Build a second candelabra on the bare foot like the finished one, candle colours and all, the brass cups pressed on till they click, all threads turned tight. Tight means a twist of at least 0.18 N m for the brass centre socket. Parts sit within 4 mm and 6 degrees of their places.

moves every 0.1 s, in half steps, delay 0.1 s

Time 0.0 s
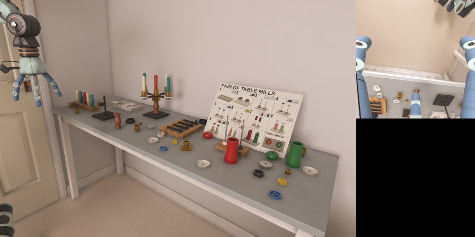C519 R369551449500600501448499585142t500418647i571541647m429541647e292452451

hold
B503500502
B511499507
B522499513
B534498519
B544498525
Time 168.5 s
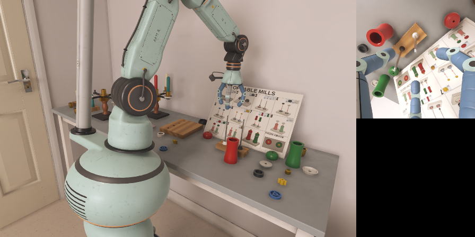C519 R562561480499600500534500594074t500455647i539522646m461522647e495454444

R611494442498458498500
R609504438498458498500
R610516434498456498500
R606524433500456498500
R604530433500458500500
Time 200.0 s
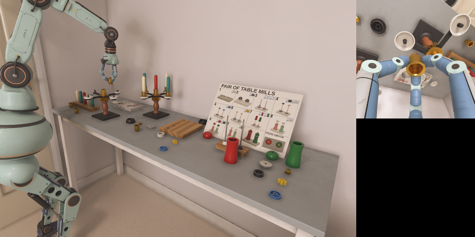C519 R401552571488599507423486562023t500480645i517510645m484510645e338453532

B498515500
B498514500
B498512500
B499510500
B499509500
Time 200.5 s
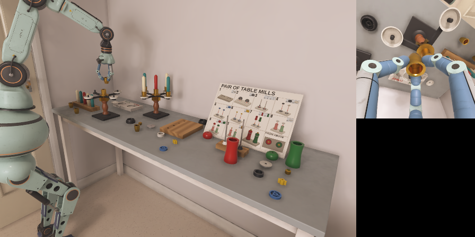C519 R393552575489599507423486562023t500480645i517510645m484510645e331453537

B499507500
B499506500
hold
B500502500
Rm538476464
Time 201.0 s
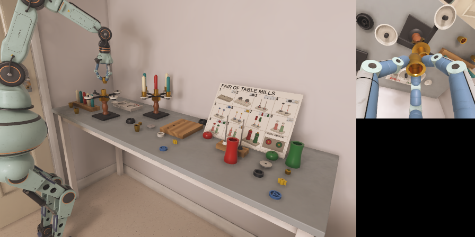C519 R391552577489599507423486562023t500480645i517510645m484510645e328453539

hold
hold
R506506517
R515512540
R527522572
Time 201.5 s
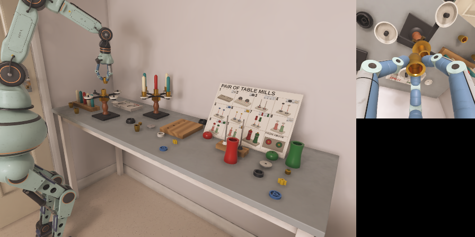C519 R392553580488599507423486562023t500480645i516510645m484509645e329454539

R534532593
R537540604
R533542599
R526536578
R517524551
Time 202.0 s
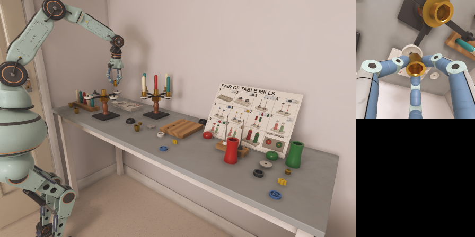C519 R401562604488599506423486562023t500480645i516510645m484509645e342465553

R509510525
R503502506
R500500500500500498500
hold
hold
